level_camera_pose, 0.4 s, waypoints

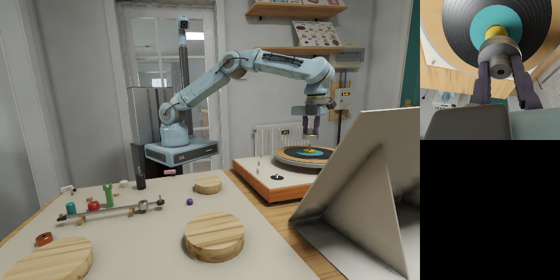R 362 116 673, 0 100 1, -65 -1 76, 24. Base. Camera 287, -1 19 98, 100 5 0
R590529418500600501435499576024 B500500500

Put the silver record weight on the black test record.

R590532418500600501435499576000
